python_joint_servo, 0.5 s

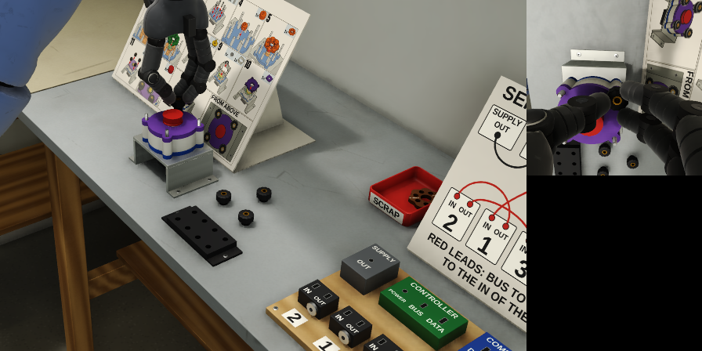R joints 141 9 -136 117 -39 30 -162, 651 5 134, 1 0 -100, 99 -13 1, 7, tips 0 -15 176, 15 15 178, -15 14 178. Torso joints 547. Camera -159 -977 832, 60 57 -56, 71 -70 5
arm.servo_j([2.454, 0.165, -2.373, 2.036, -0.673, 0.530, -2.819])
arm.gripper.move(0.007)
arm.move_thumb(0.000, -0.015, 0.176)
arm.move_index(0.015, 0.015, 0.178)
arm.move_middle(-0.015, 0.014, 0.178)
torso.move(0.547)

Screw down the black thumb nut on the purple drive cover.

arm.servo_j([2.358, 0.237, -2.240, 2.018, -0.853, 0.506, -2.027])
arm.gripper.move(0.000)
arm.move_thumb(0.000, -0.009, 0.174)
arm.move_index(0.015, 0.009, 0.176)
arm.move_middle(-0.015, 0.010, 0.177)
